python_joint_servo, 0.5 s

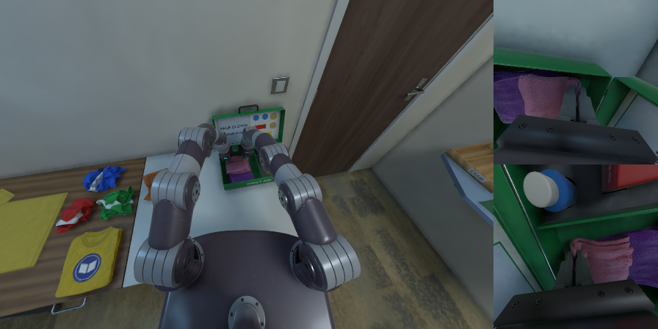R joints -18 77 13 32 7 48 -89, 630 15 60, 14 14 -98, -96 -20 -17, 8. L joints -7 61 17 61 7 28 -77, 608 113 64, 20 -8 -98, 96 21 18, 8. Torso joints 731. Base. Head 0 54. Camera 17 1 837, 58 0 -81, 0 -100 0
right.servo_j([-0.311, 1.352, 0.221, 0.552, 0.123, 0.834, -1.548])
right.gripper.move(0.008)
left.servo_j([-0.117, 1.072, 0.297, 1.073, 0.117, 0.486, -1.352])
left.gripper.move(0.008)
torso.move(0.731)
base.move(0.000, 0.000, 0.000)
head.move(0.001, 0.950)

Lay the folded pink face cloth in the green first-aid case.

right.servo_j([-0.309, 1.414, 0.203, 0.507, 0.127, 0.785, -1.557])
right.gripper.move(0.007)
left.servo_j([-0.118, 1.113, 0.301, 1.040, 0.087, 0.424, -1.333])
left.gripper.move(0.007)
head.move(-0.001, 0.949)
